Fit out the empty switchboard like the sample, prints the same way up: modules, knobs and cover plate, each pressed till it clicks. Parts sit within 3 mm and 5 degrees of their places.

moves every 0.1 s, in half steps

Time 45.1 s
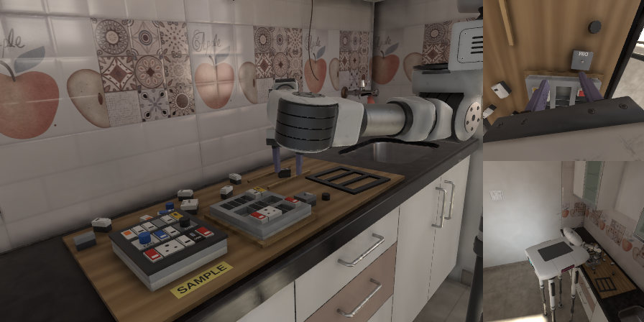C516 R532569468500600500586500450057e526518375

R509500634500452500500e453490637
R509502634500452500500
R509502634502452501500
R509504634502452501500
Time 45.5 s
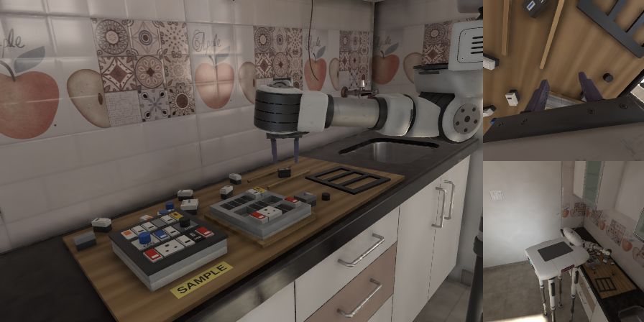C516 R534569495500600500598500481057e519515404

R509504634501452503500
R508508631499452502500
R508524618502458501500
R507542596502466501500
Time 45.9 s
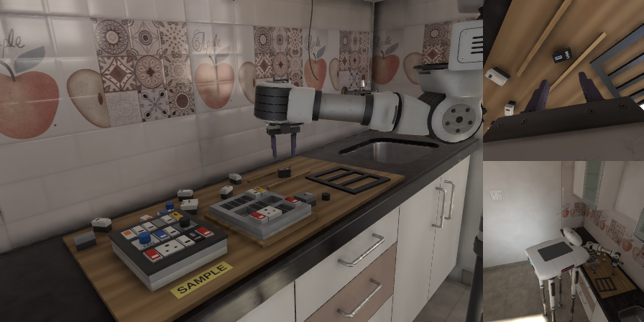C516 R536572521500600500599500512057e520514430

R503550556502478501500
R500546524
R497528503
R498512499
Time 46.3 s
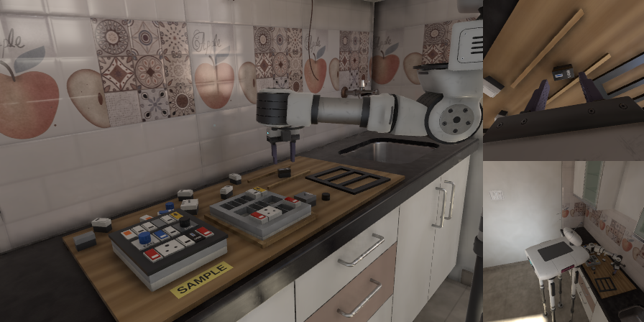C516 R536579526500600500598500519057e521518437

hold
hold
hold
hold
R500516500500504500500
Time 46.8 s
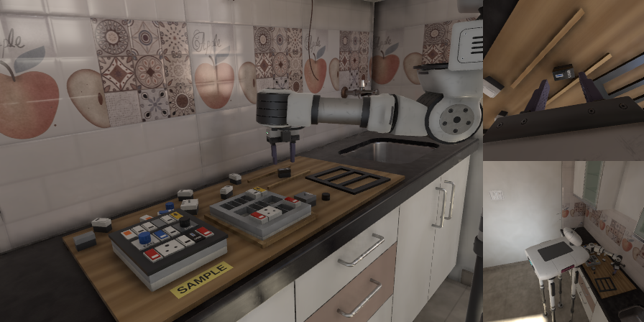C516 R536579526500600500598500519057e521518437

R501530503500508500500
R501540503
R502534501500502500473
R500522500
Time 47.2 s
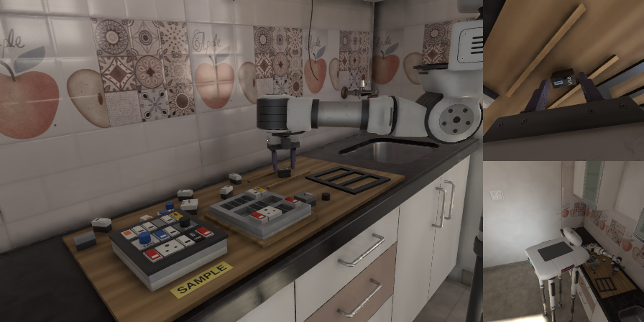C516 R536586526500600500599500516057e521522438

hold
hold
hold
hold
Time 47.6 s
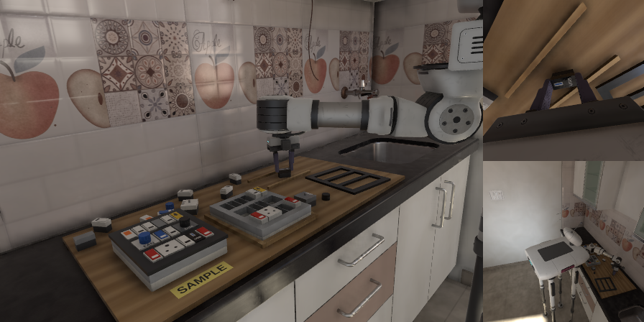C516 R536587526500600500599500516044e521522438

R500496500
R500482500
R500464500
R498432499
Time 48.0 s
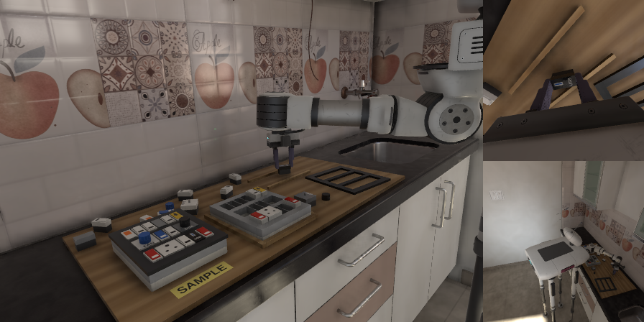C516 R536583526500600500599500516044e521520437

R499410493500502500500
R494412455500514500500e494462460
R490434416500528500500e487476419
R484464385500538500500
